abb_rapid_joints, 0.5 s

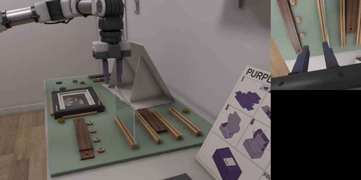R joints 18 99 91 80 80 91 12, 548 -503 208, -2 1 -100, 94 -35 -2, 30. Torso joints 686. Base. Camera 61 -1201 456, 60 73 -32, 76 -65 -4
MoveAbsJ [17.9,98.7,90.6,80.0,80.0,91.2,12.4], vmax, fine, tool0;
g_MoveTo 29.8;
Set_torso [685.5];
Set_base [0.0,0.0,0.0];

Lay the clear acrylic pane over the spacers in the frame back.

MoveAbsJ [19.2,98.8,90.5,78.2,79.9,91.7,14.9], vmax, fine, tool0;
Set_base [0.0,-0.1,0.0];
